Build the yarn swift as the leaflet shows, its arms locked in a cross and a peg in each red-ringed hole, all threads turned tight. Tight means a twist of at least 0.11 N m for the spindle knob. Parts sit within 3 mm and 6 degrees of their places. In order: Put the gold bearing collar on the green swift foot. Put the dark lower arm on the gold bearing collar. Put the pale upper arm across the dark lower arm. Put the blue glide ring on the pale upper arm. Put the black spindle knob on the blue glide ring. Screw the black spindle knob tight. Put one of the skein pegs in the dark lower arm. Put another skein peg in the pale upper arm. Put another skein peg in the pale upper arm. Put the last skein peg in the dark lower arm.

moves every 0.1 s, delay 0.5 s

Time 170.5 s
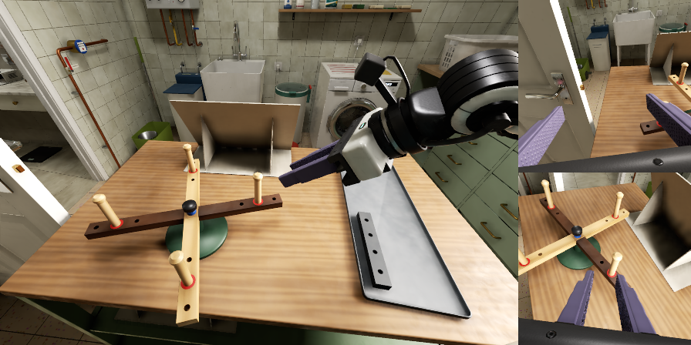C538 R509564324441571539556500583034e620526277 L371544290489542590599500512128e372574183

hold
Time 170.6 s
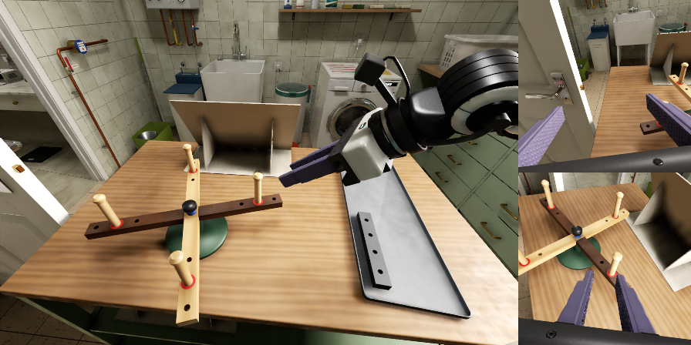C538 R509564324441571539556500583034e620526277 L371544290489542590599500512128e372574183

done
